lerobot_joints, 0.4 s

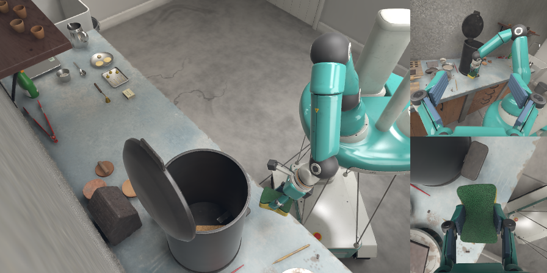R joints 21 17 126 -65 45 -34, 357 -431 152, -6 -37 -93, -91 41 -10, 46. L joints 9 -7 115 67 85 84, 358 101 546, 10 -99 -7, -96 -12 24, 96. Torso joints 593. Camera 837 -645 1094, -61 -1 -79, 0 100 -1
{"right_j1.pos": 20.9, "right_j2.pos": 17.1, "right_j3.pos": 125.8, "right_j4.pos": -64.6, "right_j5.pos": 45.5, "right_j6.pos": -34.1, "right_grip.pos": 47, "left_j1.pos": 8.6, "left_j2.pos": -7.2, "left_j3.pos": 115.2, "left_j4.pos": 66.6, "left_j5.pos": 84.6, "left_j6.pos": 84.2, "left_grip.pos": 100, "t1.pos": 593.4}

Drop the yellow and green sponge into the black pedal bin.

{"right_j1.pos": 16.7, "right_j2.pos": 5.5, "right_j3.pos": 123.9, "right_j4.pos": -53.9, "right_j5.pos": 51.9, "right_j6.pos": -56.2, "right_grip.pos": 46, "left_j1.pos": 8.6, "left_j2.pos": -7.2, "left_j3.pos": 115.2, "left_j4.pos": 66.6, "left_j5.pos": 84.6, "left_j6.pos": 84.2, "left_grip.pos": 100, "t1.pos": 593.4}
